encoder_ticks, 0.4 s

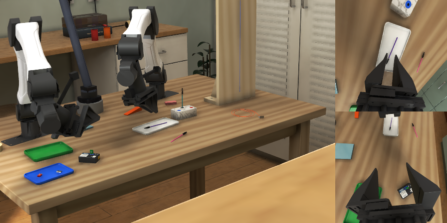R joints -22 15 113 73 43 44, 325 -251 107, 4 77 -64, 96 15 24, 75. L joints 55 35 74 75 102 -30, 316 35 62, 11 19 -97, 99 7 13, 20. Camera 1665 -1232 642, -68 67 -30, 71 70 -3
1798,2222,3339,2874,2542,2547,75,2670,2451,2895,2906,3206,1705,20

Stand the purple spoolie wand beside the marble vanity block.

1798,2222,3339,2874,2542,2547,75,2715,2533,2810,2958,3274,1609,20
